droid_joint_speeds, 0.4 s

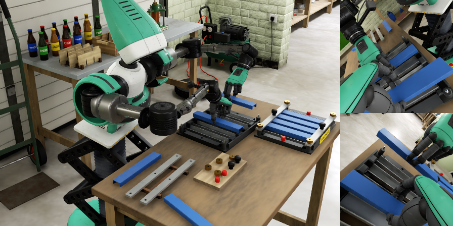R joints 107 10 -91 100 83 -53 15, 411 191 61, 0 0 -100, 21 98 0, 30, tips 15 24 124, 24 70 125, 6 69 125, -10 42 56, -22 42 51. L joints 91 84 -66 103 127 -94 -78, 422 334 110, -1 0 -100, 21 98 0, 30, tips 15 -24 124, 24 -69 125, 7 -69 125, -10 -42 56, -22 -41 51. Torso joints 145. Base. Camera 987 -1389 940, -41 79 -45, 89 45 0

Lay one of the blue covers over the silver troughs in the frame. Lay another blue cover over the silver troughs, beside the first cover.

[0.00, 0.00, -0.03, 0.03, -0.09, 0.03, 0.04, 0.84, 0.000, 0.000, 0.000, 0.000, 0.000, 0.000, 0.000, 0.000, 0.000, 0.000, 0.000, 0.000, 0.000, 0.000, 0.000, 0.00, 0.00, 0.00, 0.00, 0.00, 0.00, 0.00, 0.84, 0.000, 0.000, 0.000, 0.000, 0.000, 0.000, 0.000, 0.000, 0.000, 0.000, 0.000, 0.000, 0.000, 0.000, 0.000, 0.000, 0.000, 0.000, 0.000]
